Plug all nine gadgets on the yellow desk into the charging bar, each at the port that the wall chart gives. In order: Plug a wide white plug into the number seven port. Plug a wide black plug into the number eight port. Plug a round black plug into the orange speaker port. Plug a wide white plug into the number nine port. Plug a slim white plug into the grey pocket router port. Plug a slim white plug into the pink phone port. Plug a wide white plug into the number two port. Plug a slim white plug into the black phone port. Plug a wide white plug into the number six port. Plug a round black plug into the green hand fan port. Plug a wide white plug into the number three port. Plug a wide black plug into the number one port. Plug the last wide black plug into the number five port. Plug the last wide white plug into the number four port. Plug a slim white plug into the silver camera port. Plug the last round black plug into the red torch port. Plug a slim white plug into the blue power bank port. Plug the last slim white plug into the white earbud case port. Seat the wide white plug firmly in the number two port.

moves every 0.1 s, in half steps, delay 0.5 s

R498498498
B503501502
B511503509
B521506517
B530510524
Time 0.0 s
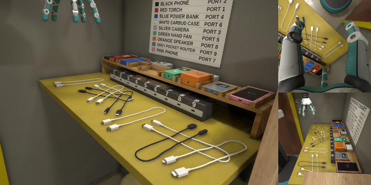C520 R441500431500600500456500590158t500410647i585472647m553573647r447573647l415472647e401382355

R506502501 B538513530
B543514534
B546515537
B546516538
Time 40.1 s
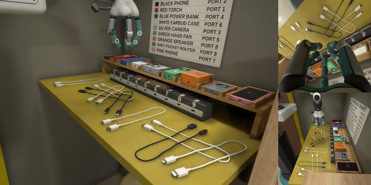C520 R488517428503600500576498565032t500476646i523493646m514519647r486519646l477493646e443369391

R500462498e504462502
R500474496e509468507
hold
hold
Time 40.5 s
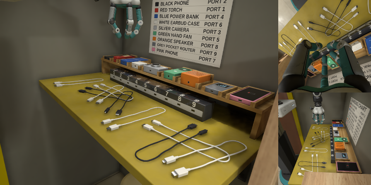C520 R488508429503600500576498565032t500476646i523493646m514519647r486519646l477493646e443360391

R498498498
hold
hold
hold
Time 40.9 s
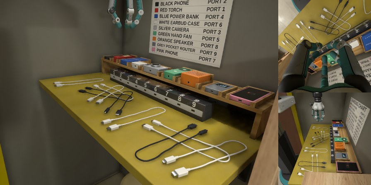C520 R488501429503600500576498565032t500476646i523493646m514519647r486519646l477493646e444353392

R503500494
R507502493500502498500
R515506488500502496500
R524510483501502494500
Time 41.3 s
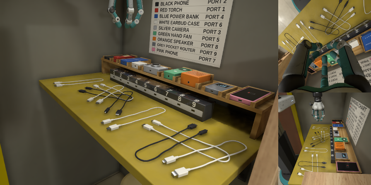C520 R488501429503600500576498565032t500476646i523493646m514519647r486519646l477493646e444354392

R533514480501504492500
R539518476499506490500
R543520473501506488500
R548524469504504486500
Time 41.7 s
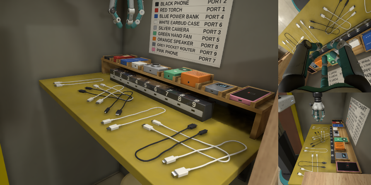C520 R490502428504600500576497565032t500476646i523493646m514519647r486519646l477493646e445354392

R548528465504504486500
R550530465506506487500
R548532465508506487500
R544534465509504489500
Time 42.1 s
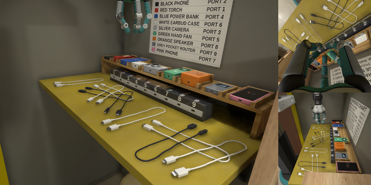C520 R499507423511599500578492562032t500476646i523493646m514519647r486519646l477493646e450356393

R540536466513504491500
R536538470517504494500
R529538471519506496500
R525536473522508499500
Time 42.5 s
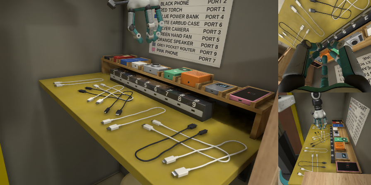C520 R510514416520598503579482558032t500476646i523493646m514519647r486519646l477493646e459361392

R517536476526508503500
R506536479527508507500
R498532482527510511500
R498526482526514515500
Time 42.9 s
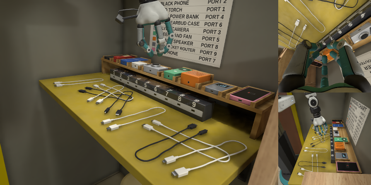C520 R518523410525596514580471552032t500476646i523493646m514519647r486519646l477493646e469367388

R502520482526518517500
R504516480524520517500
R502512478522520519500
R497512475522518523500
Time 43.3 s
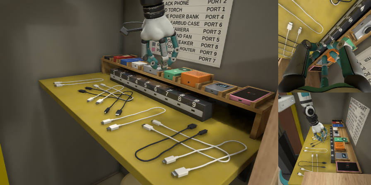C520 R520531406522593531585466540032t500476646i523493646m514519647r486519646l477493646e480375381

R493512475519516524500
R489510475517516524500
R483508474513516524500
R481508474511514525500
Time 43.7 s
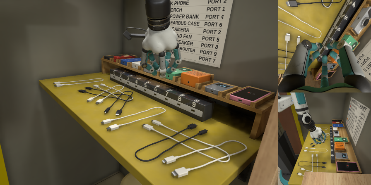C520 R521535403515588545594473521032t500476646i523493646m514519647r486519646l477493646e486381372

R479508473511510525500
R479508473509510523500
R479506475506510521500
R480504478504508519500
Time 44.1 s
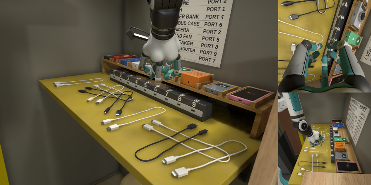C520 R518538397505583555599489506032t500476646i523493646m514519647r486519646l477493646e490387363

R482502482504506517500
R484502484504504515500
R487502488503504510500
R491500491501502506500
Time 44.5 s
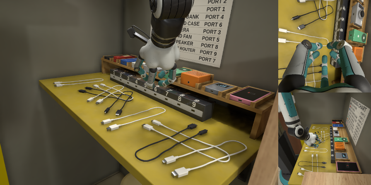C520 R514540392495579561600507498032t500476646i523493646m514519647r486519646l477493646e492391357

R493500495500500504500
hold
hold
R498498500
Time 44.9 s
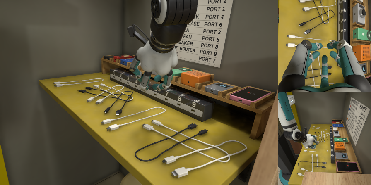C520 R510540388489577563598518494032t500476646i523493646m514519647r486519646l477493646e492393353

hold
hold
R496498502
hold
hold
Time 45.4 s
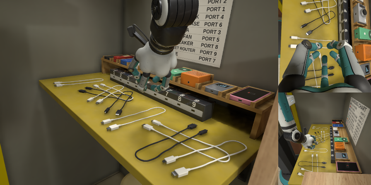C520 R510541388488577563598520494032t500476646i523493646m514519647r486519646l477493646e492394352

R498500498
R500506496500494500500
R503514490500486500500
R506524485500478500500
R508532479500470500500
R509536477500464498500
R509538477500464498500
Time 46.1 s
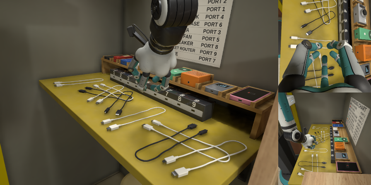C520 R510541388488577563598520495032t500476646i523493646m514519647r486519646l477493646e493395352

R511536477500464500500
R511536475498464500500
R509540477498464500500
R506542479500466500500
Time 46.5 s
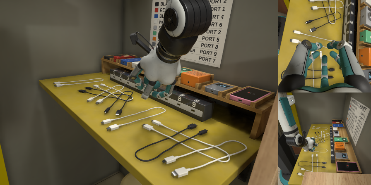C520 R511547384476576560597520514032t500476646i523493646m514519647r486519646l477493646e496403352

R506534485500474500500
R503524490498482498500
R500512496
R498502498500498500500
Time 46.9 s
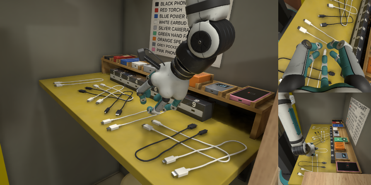C520 R514556378460577551589520540032t500476646i523493646m514519647r486519646l477493646e500415353

hold
R498498500
hold
hold
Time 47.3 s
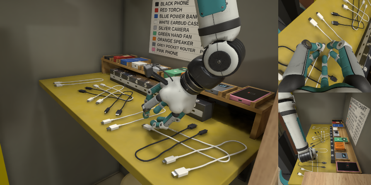C520 R515563375452577543581520556032t500476646i523493646m514519647r486519646l477493646e501423354

R498498502
hold
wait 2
R496506504
R493514507500502498500
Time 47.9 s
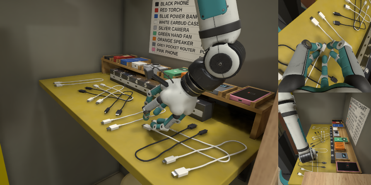C520 R515563375452576543581520556032t500476646i523493646m514519647r486519646l477493646e501423354

R493520509
R491524507500502500500
R493520505
R498512500t500501500i499500500m499499500r501499500l501500500
R505514494t500504500i496501500m497496500r503496500l505501500
R509516491t500508500i493502500m495493500r505493500l508502500
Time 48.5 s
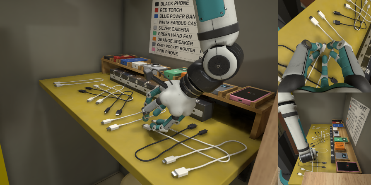C520 R514565376453577543581519555032t500476646i523493646m514519647r486519646l477493646e502425355

R505514493t500510500i490503500m494492500r504492501l508505501
R500510496t500504500i496502500m497496499r499497501l501504501
R498506498t500504500i495502500m497496500r498498502l500504502
Rt500502499i497501498m497496498r498498500l499503500
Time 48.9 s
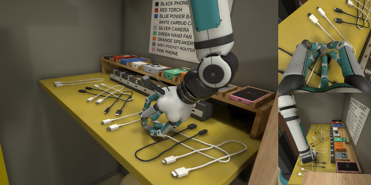C520 R514569377453577543582520554031t500476646i523493646m514519647r487519646l478492646e502429355

R498506500t500506497i493502496m494493496r500494498l503505498
R498506500t500507497i493502496m493493495l503505498
Rt500506497
Rr500495498
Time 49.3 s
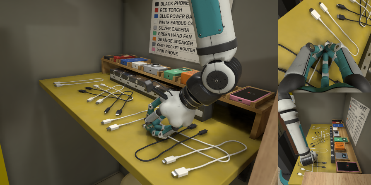C520 R516572375453577543582520554013t500484647i515495647m510512647r496511645l490493645e502432354

hold
hold
hold
hold
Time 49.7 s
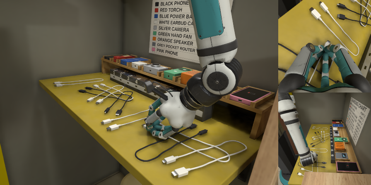C520 R516572375453577543582520554009t500486646i509496644m509510647r497509644l492494644e502432354

R498500500
R498496500
R498490500
R498482500
R498474500i500501500m496495497r500496499
R496470502i499501499m495495496r501495498
R496468502t500505498i498501499m495494496r502494497l504503497
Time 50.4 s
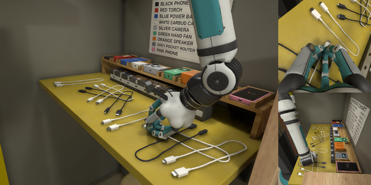C520 R516572375453577543582520554009t500486646i509497644m509510646r496509644l491495644e502432354

R494470503t500506497i497502498m494493495r503493496l506503497
R496482502
Ri497502498
R498498500
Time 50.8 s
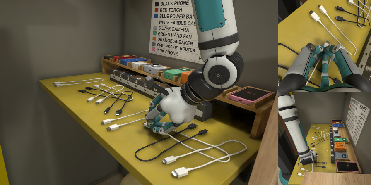C520 R516567375453577543582519554009t500487646i509497644m508510646r495510645l491495645e502427354

Rt500500501i505499504m499501501r497501502l497500502
Rt500502501i502500504m498499501
Rt500503499i501500501m497497498r501497499l502502499
Rt500507496i494502496m494492494r505492495l508503495
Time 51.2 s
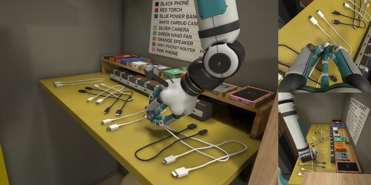C520 R515563375453577543582519554008t500487646i508497643m508509646r495509645l491496645e501423354

Rt500503499i499500500m499498499r501498499l501501500
Rt500502500
Rr500499500
Rl501501500
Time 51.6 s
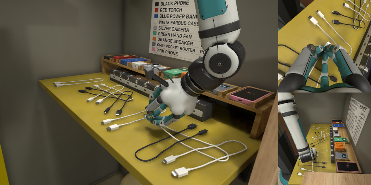C520 R515563375453577543582520554009t500487647i511496646m507510647r493510647l489496646e501423354

hold
hold
hold
R498496504500506500500
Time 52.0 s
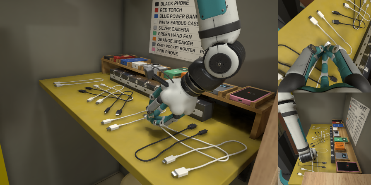C520 R515563375453577543582520554009t500487648i511496647m507510647r493510647l489496647e501423354

R497496506500510500500
hold
hold
hold
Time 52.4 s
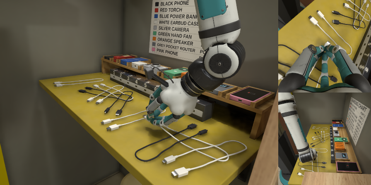C520 R515563375453577543582520554009t500488648i511496647m507510647r493510647l489496647e501423354

R497498506500508500500
R497498512498516500500
R496498514498518500500
R496496516498520500500
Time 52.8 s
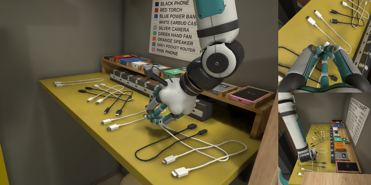C520 R515563376455577545584520551009t500488648i511496647m507510647r493510647l489496647e501422354

R498496518498526500500
R498496522500532500500
R495494526500536500500
R495494526498536502500
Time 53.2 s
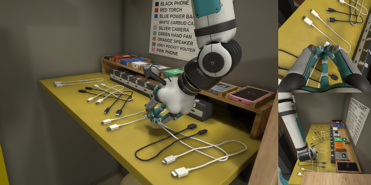C520 R515563378459577549588520543009t500488648i511496647m507510647r493510647l489496647e501421354

R497494524498536502500
R497496526500536500500
R495496526500536500500
R495496524500536502500l502501499
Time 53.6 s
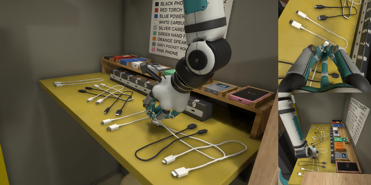C520 R516562383471577556596521521009t500488648i511496647m507510647r493510647l489496647e500418353

R497496524500534502500
R495496526500536502500
R495496526500536502500l503501499
R497496526500536500500r501497499
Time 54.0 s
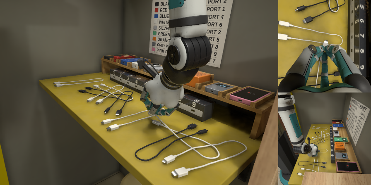C520 R516562389486578561597522493009t500488648i511496647m507510647r493511647l489496647e500414354

R497494526500536500500l503501498
R495496526500536502500l503501498
R495496526500536502500r501496498
R497496526500536502500l502501499
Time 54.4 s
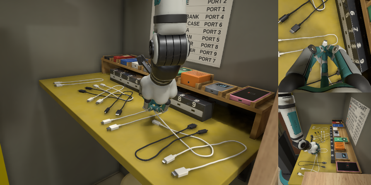C520 R516561395502578562591524467009t500488648i511496647m507510647r493511647l489496647e500412357

R497496526500536502500r502495498l501501499
R497498526500536500500
R497502526500536500500
R497504526502536502500r501495497l502501499
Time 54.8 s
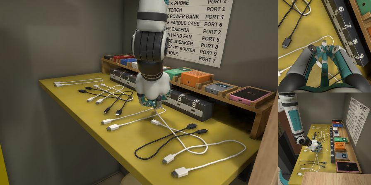C520 R516561401517579559579525444009t500488648i511496647m507510647r493510648l489496647e500410364

R499506526502536502500r501495497l503501499
R497506526500536502500l503502499
R497506528500536500500
R499508528502534500500r500499500l504502498
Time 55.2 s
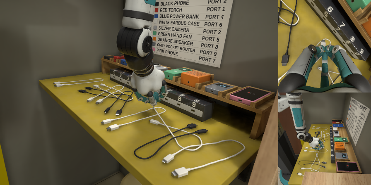C520 R516561406532579552560526424008t500488648i511496647m508510647r494510648l488496647e499410374

R503508525502528500500r499500500l505502498
R509506523500520500500l505502497
R512504519500512500500l506502497
R511504513
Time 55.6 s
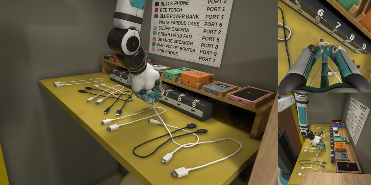C520 R517563412543580542537527411007t500488648i511496647m508510647r495508646l488496648e497411388

R507502505l506502497
hold
Rr499498500
Rl506502496
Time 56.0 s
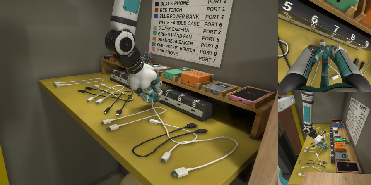C520 R519564418549579535522528407008t500488648i511496647m508510648r494510647l488496648e494413398

Rr499497500
Rr499496499l506502496
R498498498l504501498
R498498496r501498499l501500500
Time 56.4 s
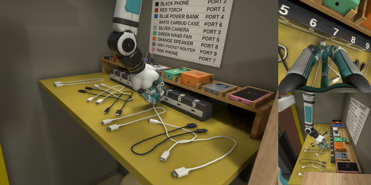C520 R520565418549579535521528406009t500488648i511496647m508510648r494510647l489496647e494413398

Rl500500501
Rr501499499
hold
hold
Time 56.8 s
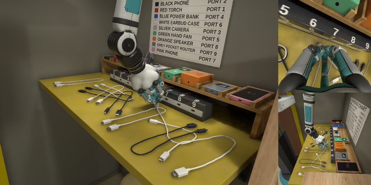C520 R520565418549579535521528406009t500488648i511496647m507510647r493510648l490497646e494413398

R500498498500494500500t500501499i500500499m499499499r500499499l500500499
R500498498500488498500t500500499i501500500m500500499r500500499l499500499
R502496496498480498500t500499499i502499500m500501499r499501499l498499499
R502496496498470496500t500500499i501500500m500500499r500500499l499500499
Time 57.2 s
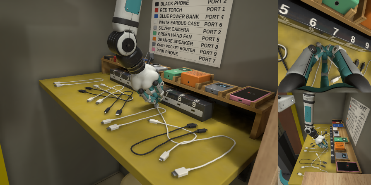C520 R520565418549579535521528406009t500488648i511496647m507510647r493510648l489496648e494413398

R502496496498466496500t500498499i503499500m501502500r498502500l497499500
R502496496498466496500t500499500i502499500m501501500r499501500l498500500
R504496498498466496500t500496500i504499500m503503500r498503500l496499500
R502496498498466496500t500499500i502499500m501501500r499501500l498499500
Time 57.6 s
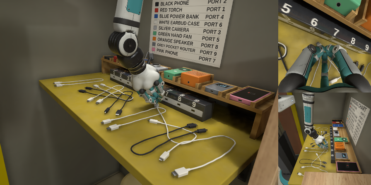C520 R520565418547579539530527409010t500487647i511496647m508511647r492511647l488496647e495413395

R502496498500466496500t500496500i505499500m503504500r497504500l496498500
R504496498500466496500t500499500i502499500m501502500r499502500l498499500
R502496496500466496500t500495500i505499500m503504500r497504500l496499500
R502496498500466496500t500498500i502499500m501501500r499501500l498500500
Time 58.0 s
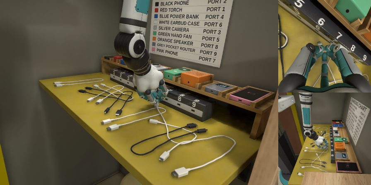C520 R521564418538578549554524419014t500485647i514495646m509512647r491512647l486496646e498413387

R502496498500466496500t500496500i504499500m503504500r497504500l496499500
R502496498500468496500t500499500i502499500m501502500r499501500l498499500
R502498496500476498500t500496500i504499500m503504500r498504500l496498500
R500498498500484500500
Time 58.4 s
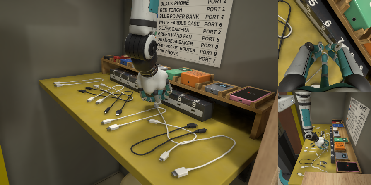C520 R521564418527577557574522436021t500482647i517494646m511515646r489515647l483494646e499413381

hold
Rr499501500
hold
hold
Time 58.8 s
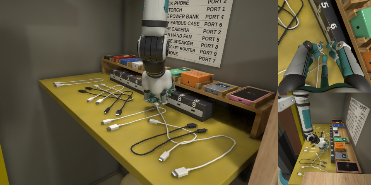C520 R522563418515577562587520454028t500478647i521493646m513518646r487517646l479493646e500414377

hold
hold
R498498502
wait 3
R500504502498502500500
R501512506494504499500
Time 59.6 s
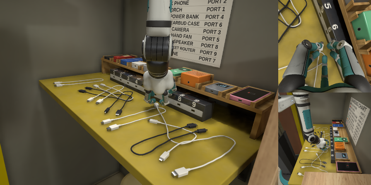C520 R522563418513577563588520457033t500476647i523493646m515520646r486520646l477492646e500414377

R501520508492506501500
R501524506492506501500
R502520504
R498514500498502500500t500502500i499500500m499499500r501499500l501501500
R497512490t500505500i496501500m497496500r503496500l504502500
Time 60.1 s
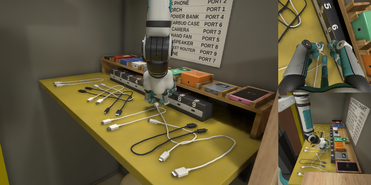C520 R522564419514578562588520456033t500476647i523493646m515520646r486520646l477492646e500415379

R494514483t500509500i492502500m495493500r504494500l507503500
R495512487t500506500i490503500m494491500r503492501l508504501
R497510494t500505500i495501500m497496500r499497501l501503501
Rt500504500i495502500m497496500r499497502l501504502
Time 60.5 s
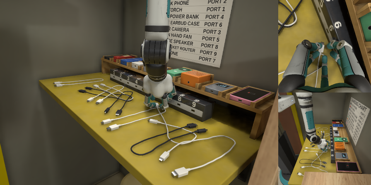C520 R523569420515580558586518452033t500476647i523493646m515520646r486520646l477492646e500418381

R500506500t500504499i497501498m497497498r498498500l500504500
Rt500507496i492503495m494493495r501494497l504505497
R500508502t500508496i492503496m494493495r501493497l505505497
hold
